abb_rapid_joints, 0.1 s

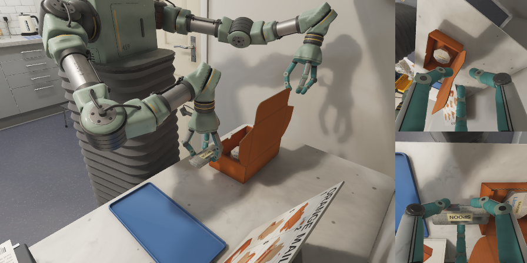R joints 55 28 -67 108 109 -130 73, 440 -111 108, -1 0 -100, 71 70 0, 53, tips 0 -32 145, 27 12 145, -36 21 147. L joints 76 15 -33 39 113 -140 -68, 650 203 252, -9 -33 -94, 70 65 -29, 37, tips 0 26 146, 23 -13 147, -23 -13 147. Torso joints 396. Base. Camera 727 -672 538, -42 76 -49, 88 48 -1
T_ROB_R: MoveAbsJ [54.8,27.6,-66.8,108.3,108.9,-129.9,73.3], vmax, fine, tool0;
T_ROB_R: g_MoveTo 53.0;
T_ROB_R: Set_thumb [0.0,-32.0,145.4];
T_ROB_R: Set_index [26.9,12.5,144.7];
T_ROB_R: Set_middle [-36.3,20.8,146.9];
T_ROB_L: MoveAbsJ [75.8,15.5,-33.3,38.9,112.5,-139.6,-67.7], vmax, fine, tool0;
T_ROB_L: g_MoveTo 36.9;
T_ROB_L: Set_thumb [0.0,26.4,146.2];
T_ROB_L: Set_index [22.7,-13.0,146.7];
T_ROB_L: Set_middle [-23.2,-13.3,146.6];
Set_torso [395.8];
Set_base [0.0,0.0,0.0];

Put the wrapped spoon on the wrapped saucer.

T_ROB_R: MoveAbsJ [57.4,15.0,-67.5,95.0,105.7,-130.1,71.8], vmax, fine, tool0;
T_ROB_R: g_MoveTo 38.5;
T_ROB_R: Set_thumb [0.0,-26.1,143.6];
T_ROB_R: Set_index [17.9,13.3,142.7];
T_ROB_R: Set_middle [-19.7,10.9,142.6];
T_ROB_L: MoveAbsJ [75.7,15.5,-33.3,38.9,112.6,-139.6,-67.7], vmax, fine, tool0;
T_ROB_L: g_MoveTo 37.5;
T_ROB_L: Set_thumb [0.0,26.6,146.3];
T_ROB_L: Set_index [23.0,-13.3,146.8];
T_ROB_L: Set_middle [-23.6,-13.4,146.7];
Set_base [0.1,0.0,0.0];
